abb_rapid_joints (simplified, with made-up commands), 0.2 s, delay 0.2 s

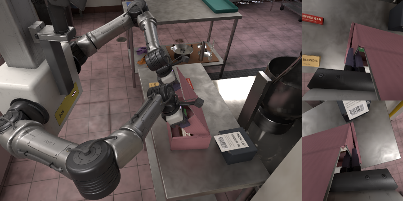R joints 108 27 -102 103 74 -69 74, 584 -59 159, 53 10 -84, 14 -99 -3, 2. L joints 117 36 -112 116 74 -75 96, 543 155 159, 53 11 -84, 24 -97 3, 2. Torso joints 237. Base. Camera 530 -600 778, -10 72 -69, 99 14 0
T_ROB_R: MoveAbsJ [108.3,27.2,-102.4,103.5,73.9,-69.4,74.0], v10, fine, tool0;
T_ROB_R: g_MoveTo 2.0;
T_ROB_L: MoveAbsJ [117.5,36.2,-112.2,115.6,74.1,-75.5,95.5], v10, fine, tool0;
T_ROB_L: g_MoveTo 2.0;
Set_torso [237.1];
Set_base [0.0,0.0,0.0];

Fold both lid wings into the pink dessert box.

T_ROB_R: MoveAbsJ [105.2,30.8,-106.9,115.9,48.0,-67.3,86.2], v300, fine, tool0;
T_ROB_R: g_MoveTo 14.0;
T_ROB_L: MoveAbsJ [115.1,36.0,-117.8,126.7,50.8,-79.0,107.1], v300, fine, tool0;
T_ROB_L: g_MoveTo 0.5;
Set_base [-0.1,0.1,0.0];
